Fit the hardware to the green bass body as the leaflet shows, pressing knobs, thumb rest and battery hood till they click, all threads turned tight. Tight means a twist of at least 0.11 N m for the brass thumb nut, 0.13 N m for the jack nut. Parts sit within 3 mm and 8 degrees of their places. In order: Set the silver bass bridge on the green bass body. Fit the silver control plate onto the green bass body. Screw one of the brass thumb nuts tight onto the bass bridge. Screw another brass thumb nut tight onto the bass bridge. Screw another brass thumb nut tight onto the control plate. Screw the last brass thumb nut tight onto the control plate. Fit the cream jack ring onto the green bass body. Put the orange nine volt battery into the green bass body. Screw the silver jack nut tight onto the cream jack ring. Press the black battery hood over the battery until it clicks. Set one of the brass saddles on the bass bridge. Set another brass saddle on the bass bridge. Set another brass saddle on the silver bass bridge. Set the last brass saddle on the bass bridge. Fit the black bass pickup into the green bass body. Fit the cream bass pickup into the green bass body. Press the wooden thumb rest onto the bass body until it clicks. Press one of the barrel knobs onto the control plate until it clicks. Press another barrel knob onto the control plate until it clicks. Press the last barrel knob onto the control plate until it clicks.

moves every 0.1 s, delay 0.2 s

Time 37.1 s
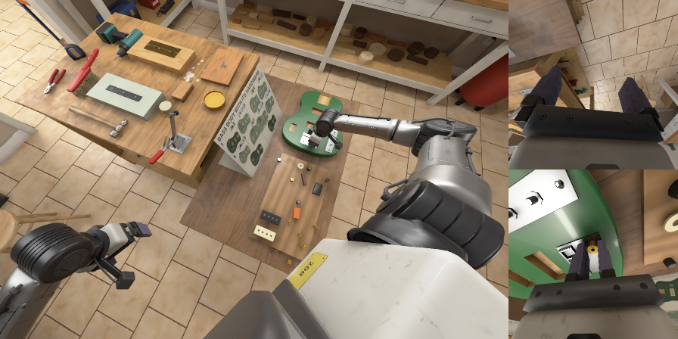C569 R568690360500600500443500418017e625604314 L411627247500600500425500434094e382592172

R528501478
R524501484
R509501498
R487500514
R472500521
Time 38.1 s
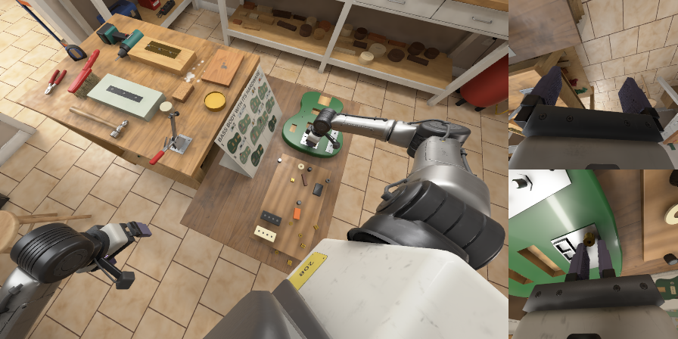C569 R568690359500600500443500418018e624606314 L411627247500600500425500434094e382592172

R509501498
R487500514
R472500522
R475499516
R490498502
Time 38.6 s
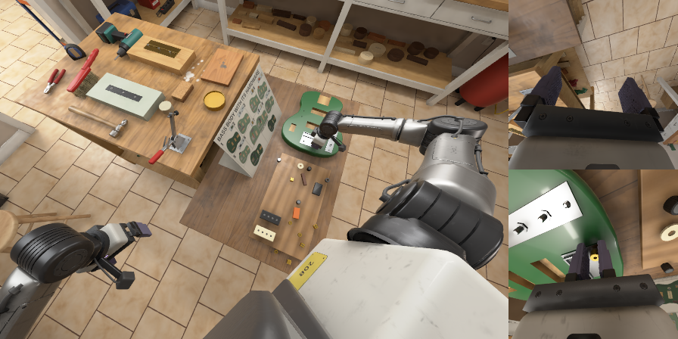C570 R572690358500600500443500418018e627601314 L412627247500600500425500434094e381592172

R514500486
R529501478
R524501484e514479496
R510501497
R493500508
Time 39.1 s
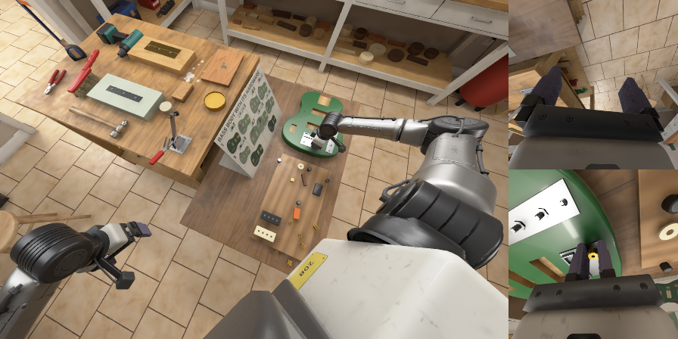C569 R574690355500600500443500418017e627600313 L412627247500600500425500434094e381592172

R484499510
R487499508
hold
hold
R501500500500500500483
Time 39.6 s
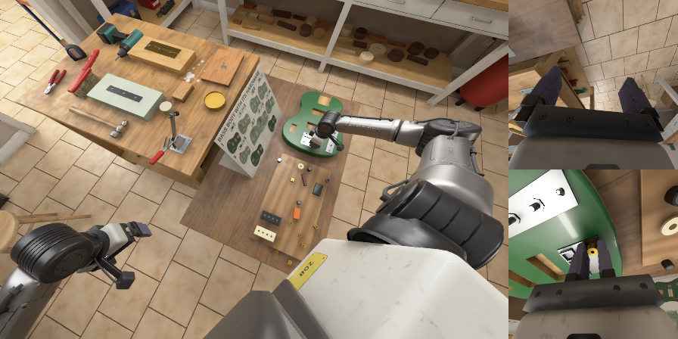C569 R571690358500600500443500418017e626603313 L411627247500600500425500434094e382592172

R500500500
hold
hold
hold
hold
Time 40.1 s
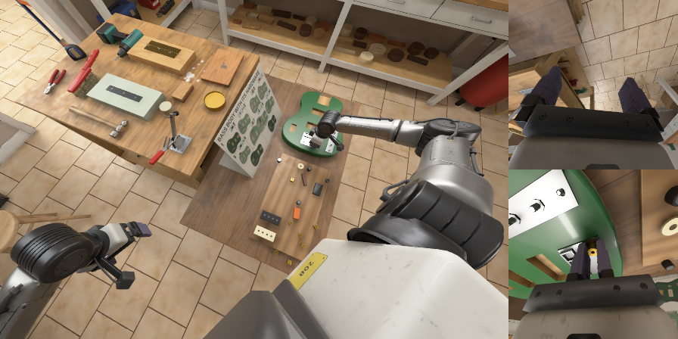C569 R571690358500600500443500418014e626603313 L411627247500600500425500434094e382592172

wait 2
R500500500500522500500
R500500500500544500500
R500500500500553500500
R500500499500550500500
R499500499500532501500
R499500499500512501500
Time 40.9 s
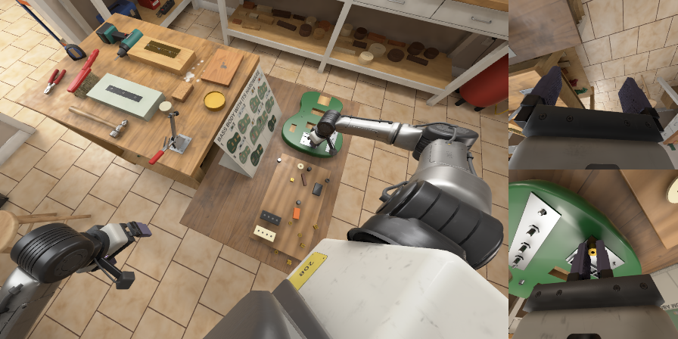C569 R571690358500600500410500456013e626607311 L412627247500600500425500434094e382592172

hold
hold
R499500499500523500500
R499500499500541500500
R498500499500531500500
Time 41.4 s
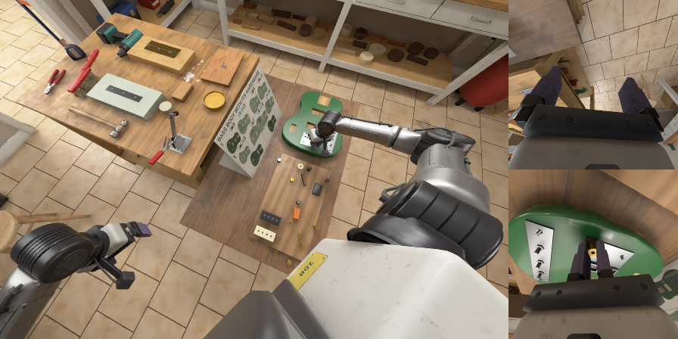C569 R572690358500600500401500483013e627609309 L412627247500600500425500434094e382592172

R498500500500512501500
hold
hold
R498500500500500500510
R498500500500500500508
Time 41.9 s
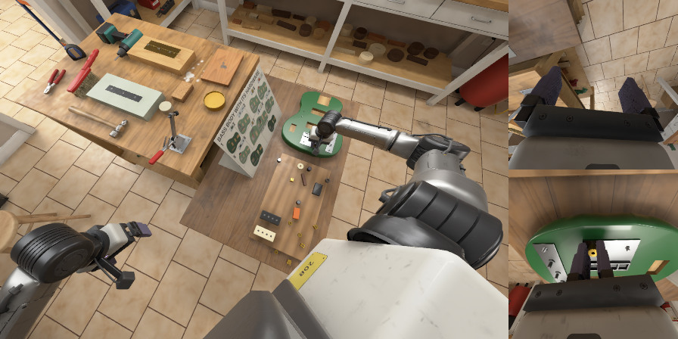C569 R572690357500600500403500523014e626612306 L412627247500600500425500434094e382592172

hold
hold
hold
hold
hold
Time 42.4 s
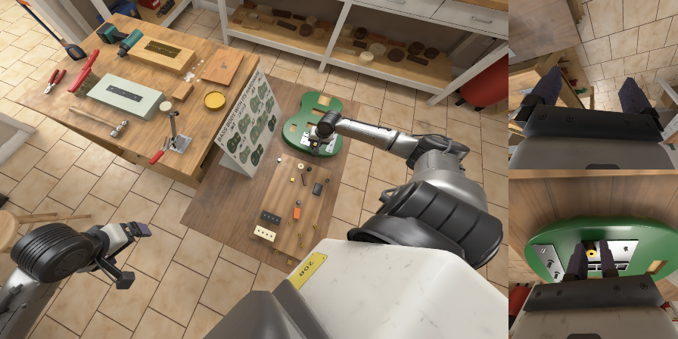C569 R571690357500600500403500523022e626613306 L411627247500600500425500434094e382592172

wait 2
R500491498
R498483492500499500500
R494482474500496500500
R489486455500493500505
R487493443499490500500
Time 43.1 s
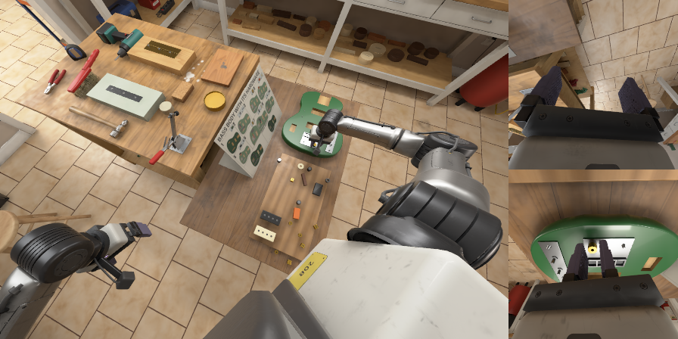C569 R570685355500600501402500522022e628610306 L411627247500600500425500434094e382592172

R485498439499487500500
R485500440500485500500
R485501440500484500500
R486501439499484500500
R486501440499483501500
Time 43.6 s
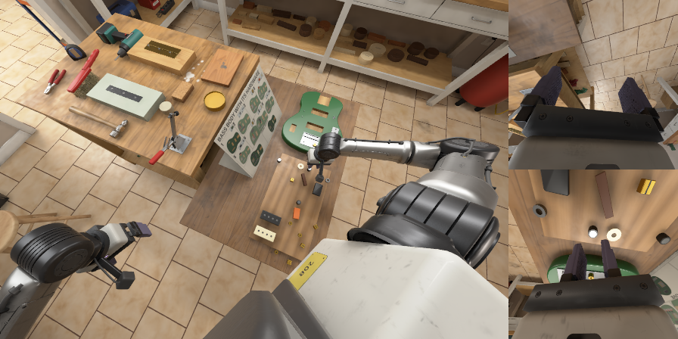C569 R563683324500600501400500499027e634606300 L411627247500600500425500434094e382592172

R486502440500483501500
R485502441500483500500
R485501441500483500500
R485501441499483500500
R485502440499484500500
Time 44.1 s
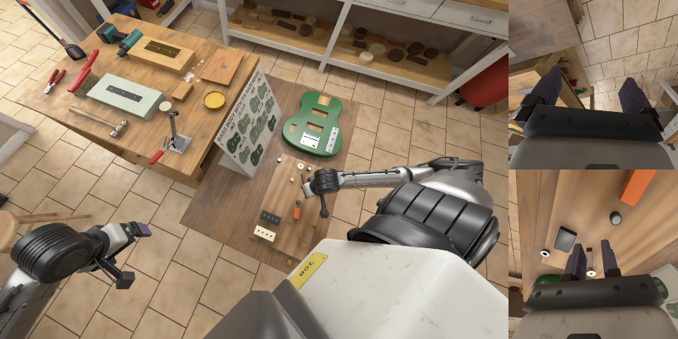C569 R555683291500600500405500468027e634614290 L412627247500600500425500434094e382592172

R485503440500486500500
R486505441500488500500
R487508446500490500500
R491513463499493500500
R496515480499496500500
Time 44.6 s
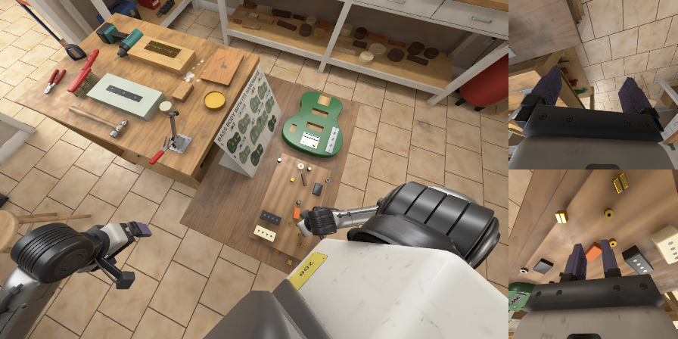C569 R548685259500600500417500444027e629629272 L411627247500600500425500434094e382592172

R499510494
R500503499
R500500500500500500500
hold
hold
R500504500
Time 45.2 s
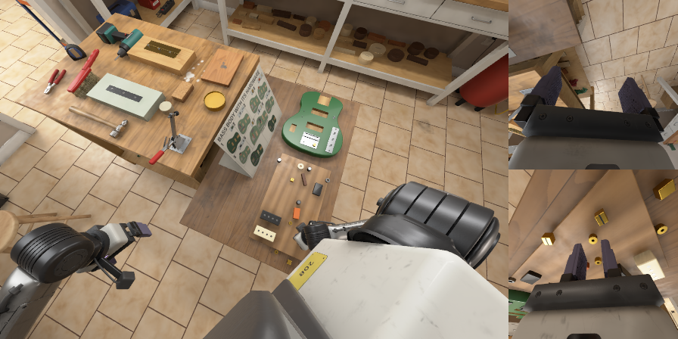C569 R546690251500600500420500439027e626633264 L411627247500600500425500434094e382592172

R500509500
R500515500
R500518500
R500516500
R500511500
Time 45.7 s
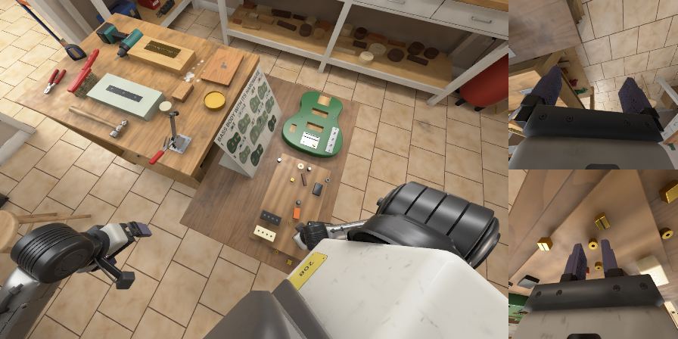C569 R546695251500600500420500439027e625634264 L411627247500600500425500434094e382592172

hold
R500501500
R500500500500500499473
hold
hold
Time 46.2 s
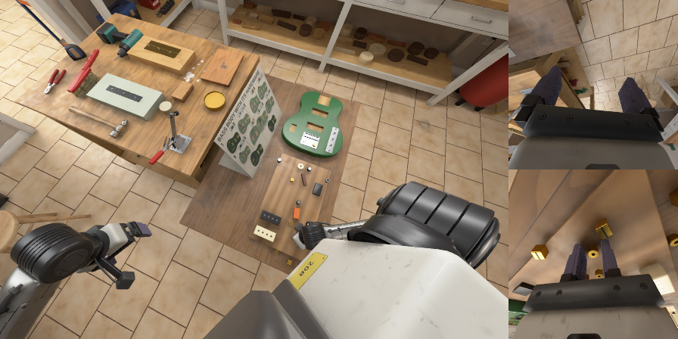C569 R546699251500600500420500440027e625635264 L412627247500600500425500434094e382592172

hold
hold
hold
hold
hold
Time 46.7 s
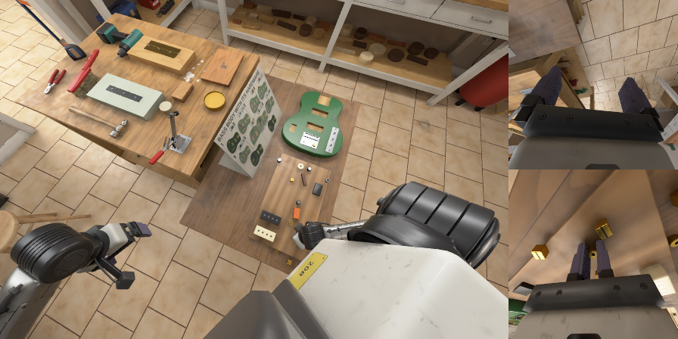C569 R546699251501600500420500439014e624635264 L411627247500600500425500434094e382592172

R500490500
R500480503500499500500
R502472515500498500500
R504469530500497500500e507489531
R506475546500494500500
R507485556500492500500
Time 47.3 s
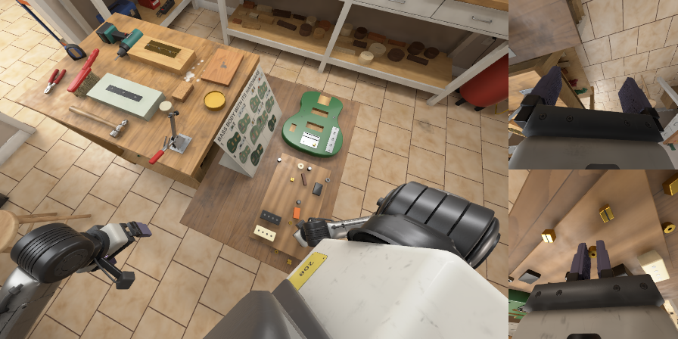C570 R546689255500600500422500438014e626633266 L411627247500600500425500434094e382592172

R507493560500490500500
R507496559501489500500
R507497559501488500500
R507498559500488500500
R507498560500487500500
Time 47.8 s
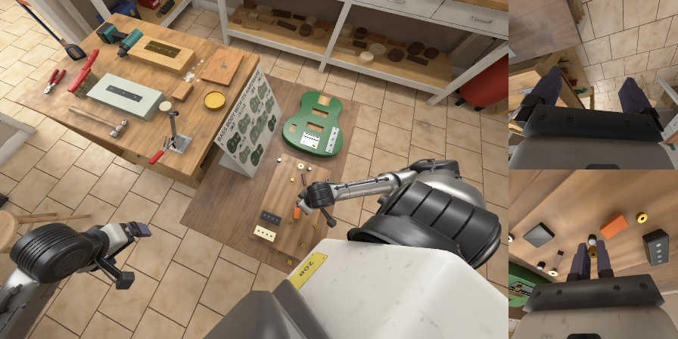C569 R550683285500600500434500425014e629621292 L411627247500600500425500434094e382592172

R507497560500487500500
R507497559500487500500
R507498559500487500500
R507498559501487500500
R507497559501487500500
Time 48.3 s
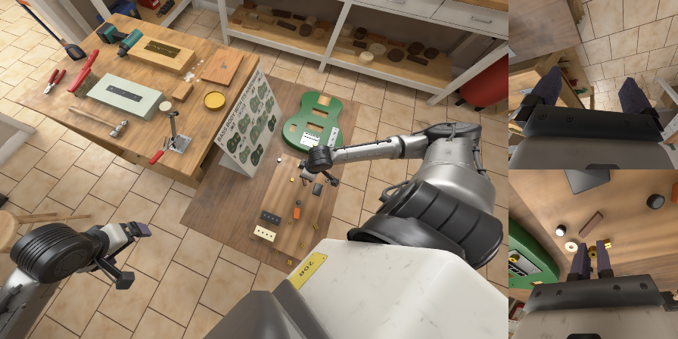C569 R554682318500600500454500411014e628603311 L412627247500600500425500434094e382592172

R507497559500488500500
R507499559500489500500
R507502557500491500500
R506506550501493500500
R504511534501495500500
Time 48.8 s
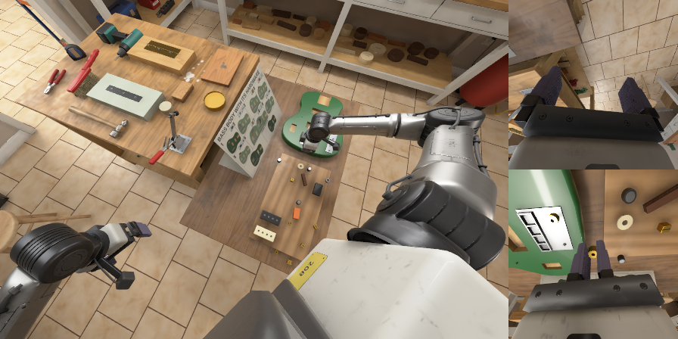C569 R557681350500600500474500403014e624598318 L412627247500600500425500434094e382592172

R502514518500497499500
R501510506500498499500
R500504501
hold
hold
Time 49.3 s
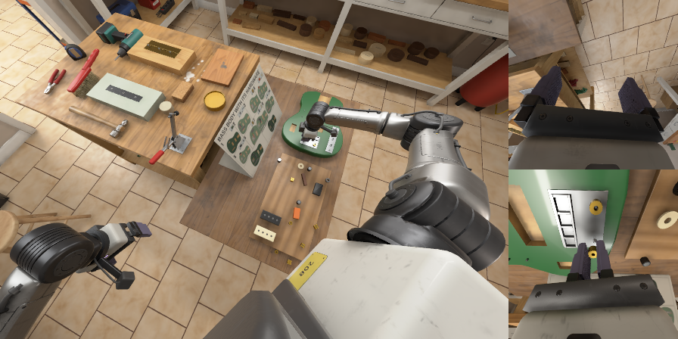C569 R559685363500600500481500402014e619605320 L411627247500600500425500434094e382592172

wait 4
R501502499
R501504498
R501505498
R500504499
R500504500
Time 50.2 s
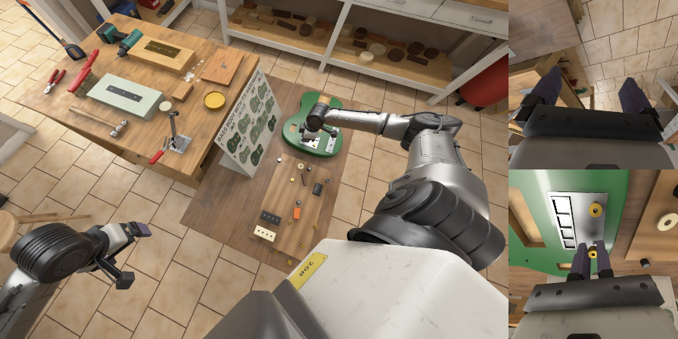C569 R559686363500600500481500402014e619605320 L412627247500600500425500434094e382592172

R500504501
R500504501
R500504500
R500504500
R500504500
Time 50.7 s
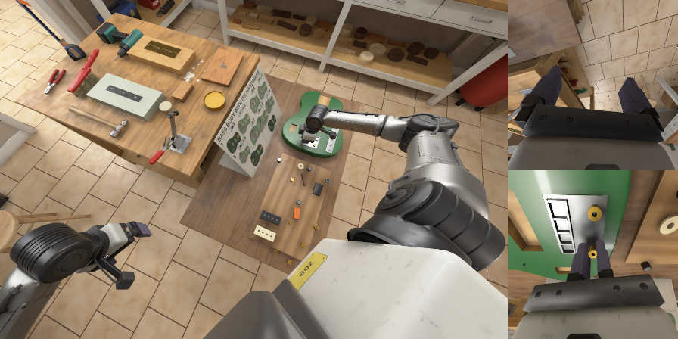C569 R559689363500600500481500402014e619607319 L411627247500600500425500434094e382592172

R500503500
R500500500
hold
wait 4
R500500500500523500500
R500500500500542500510
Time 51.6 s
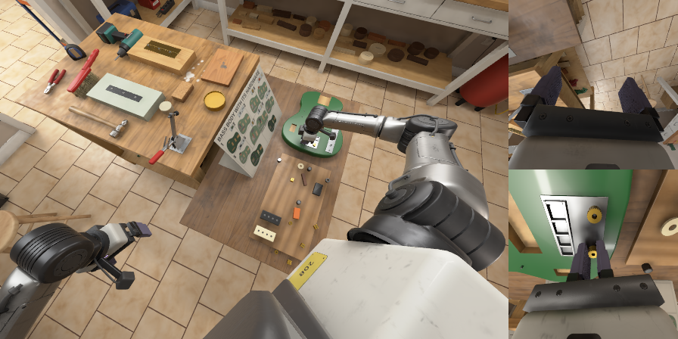C569 R559690362500600500481500402014e618607319 L412627247500600500425500434094e382592172

R500500500500531500503
R498500501500511500500
R492500507
R486500512
R487500507
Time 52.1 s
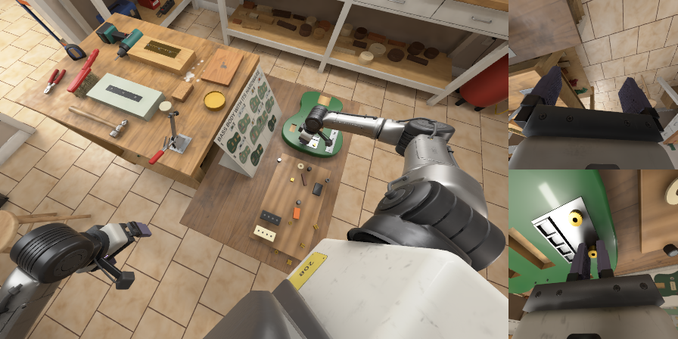C569 R559690363500600500443500418018e618610318 L412627247500600500425500434094e382592172

R496500498
R514500485
R528501478
R524501484
R510501498
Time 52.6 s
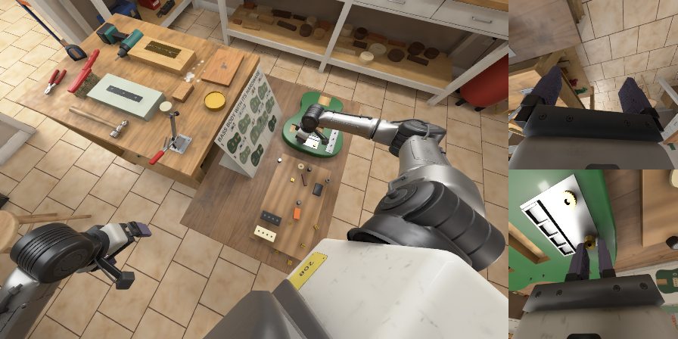C569 R557689364500600501443501418017e617611318 L411627247500600500425500434094e382592172

R487500514
R471499522
R475499516
R490499502
R514501485
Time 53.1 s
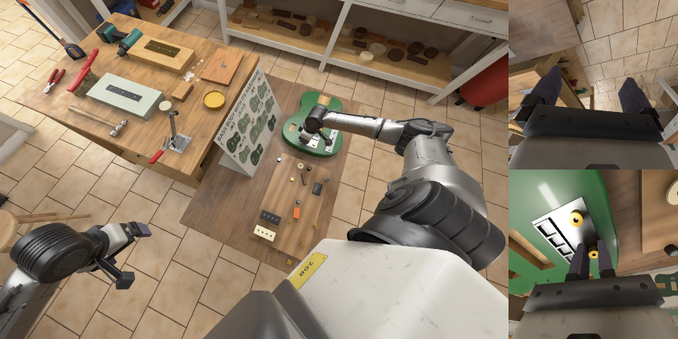C570 R558690364500600499444500417017e616611318 L412627247500600500425500434094e382592172

R529501478
R525501484
R509501498
R486500514
R472499522
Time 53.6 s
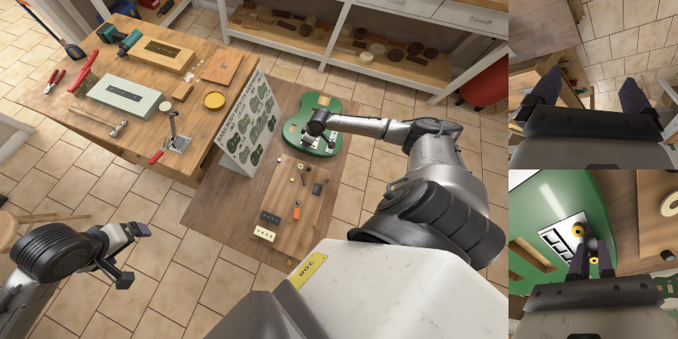C569 R563690360501600500443500418017e621606317 L412627247500600500425500434094e381592172

R475499515
R490499502
R514500486
R529501479
R525501484
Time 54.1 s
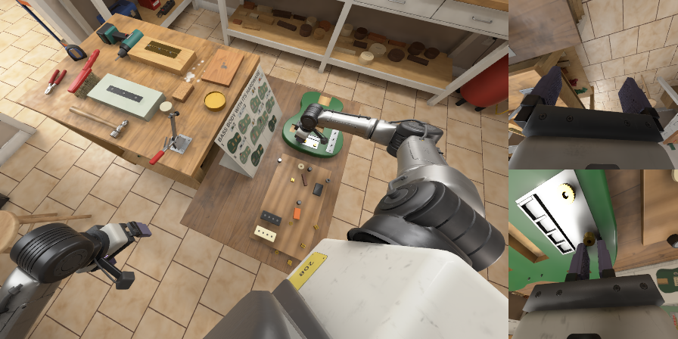C569 R555690365500600500444500417017e615613318 L411627247500600500425500434094e382592172

R509500498
R486500514
R471500522
R475499515
R491499502
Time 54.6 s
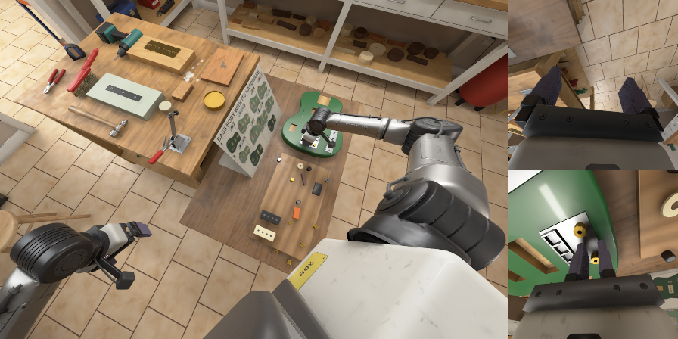C570 R561690361500600500444500417017e619608317 L412627247500600500425500434094e381592172

R514501486
R529501479
R524501485
R509500498
R486500514500500501500
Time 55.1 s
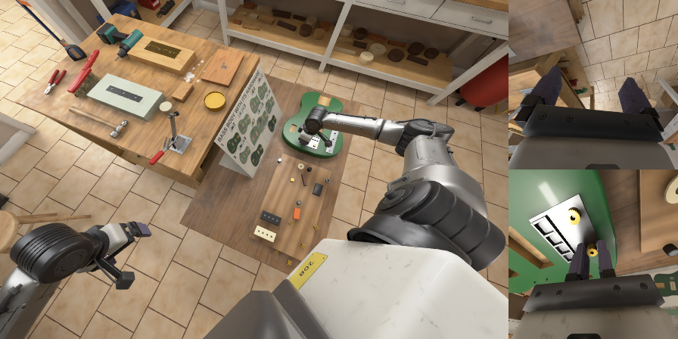C569 R561690361500600500443501418017e620608317 L411627247500600500425500434094e382592172

R471499522
R475499516
R490499502
R514501485
R529501478
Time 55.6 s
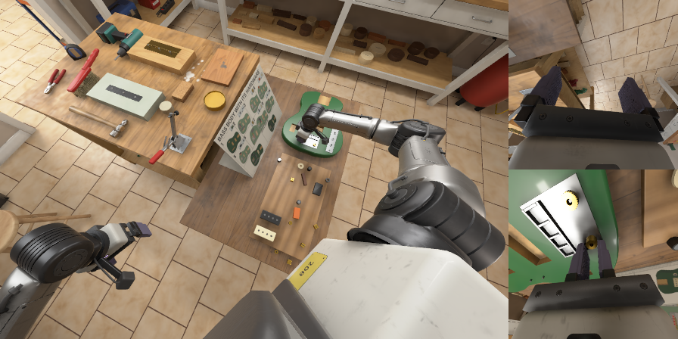C569 R555690365499600500444500417017e615613318 L411627247500600500425500434094e382592172

R525501484
R509501499
R486500515
R471499522
R476499516
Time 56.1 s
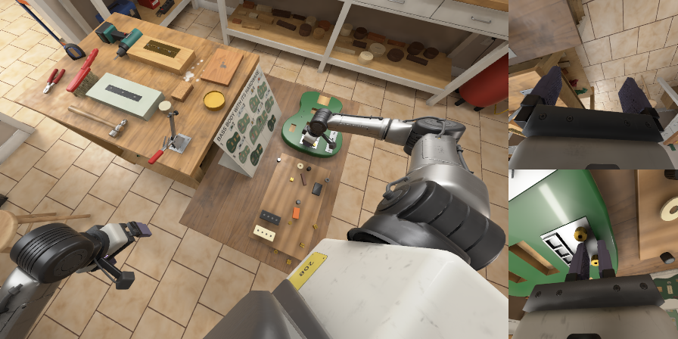C570 R563690360500600500444500417017e621607317 L412627247500600500425500434094e381592172

R491499502
R514500485
R528501478
R524501485
R509501499
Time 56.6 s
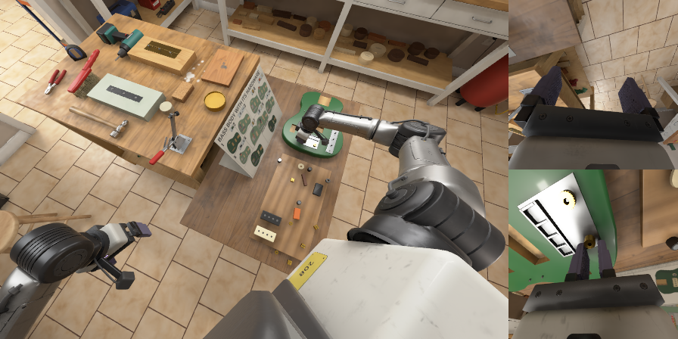C569 R557690363500600501443500418017e617611317 L411627247500600500425500434094e382592172

R486500514
R472499522
R476499516
R491499502
R513500486
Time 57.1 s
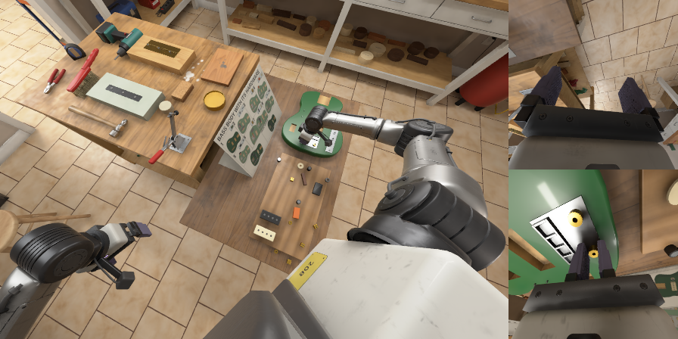C570 R558691364500600500444499417017e616612318 L412627247500600500425500434094e382592172

R528501478
R525501484
R510501498
R486500514
R471499522
